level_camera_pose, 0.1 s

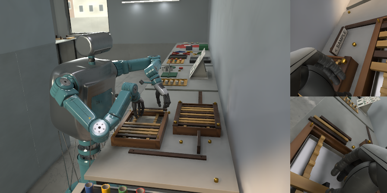R -60 581 1354, 0 100 0, 46 0 89, 26, tips 15 26 125, 24 67 126, 7 66 125. L 85 548 1408, 0 100 0, -68 0 74, 25, tips 15 -26 124, 23 -67 125, 6 -67 125. Base. Camera 686, -1 33 95, 100 4 0
R485645588500600500546500589026t500500500i500500500m500500500 L521637602500600500432500574025t500500500i500500500m500500500 B500500500

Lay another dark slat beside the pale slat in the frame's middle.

R485644588500600500548500588026m500499500 L521637602500600500432500574026
